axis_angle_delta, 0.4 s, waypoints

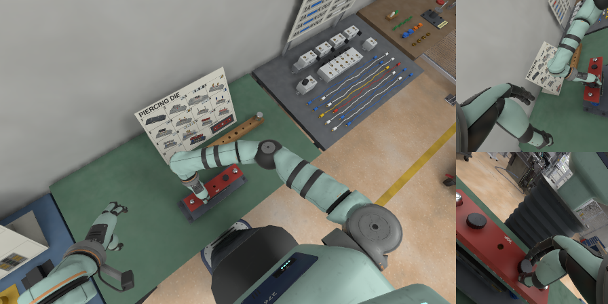R 381 4 986, 0 0 -100, -100 3 0, 22, tips 12 20 105, 20 55 106, 5 55 106. L 380 225 1290, 0 0 -100, -87 50 0, 66, tips 12 0 104, 20 -79 105, 5 -79 105. Base. Camera 244 64 1844, 24 -27 -93, -60 -80 8

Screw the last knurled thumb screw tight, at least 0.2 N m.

right position: 0.0 0.0 0.0; gripper: 0.4; thumb: 0.3 2.6 -0.9; index: -0.2 -1.3 -0.5; middle: -0.1 -1.0 -0.5
left position: 0.0 0.0 0.0; gripper: 6.6; thumb: 0.0 0.0 0.0; index: 0.0 0.0 0.0; middle: 0.0 -0.1 0.0
